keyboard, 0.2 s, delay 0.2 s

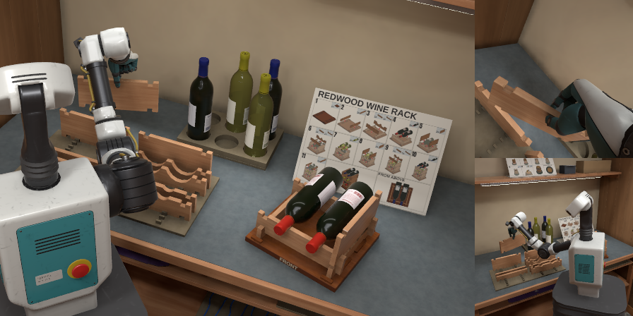R -258 1003 1640, 0 100 5, 2 -5 100, 1, tips 15 35 124, 16 60 126, 7 44 66, -10 40 59, -20 38 55. Base. Camera 1262, 6 61 79, 100 -10 0

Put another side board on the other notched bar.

> d2 r2 s3 x1 B -37 3 -1.5
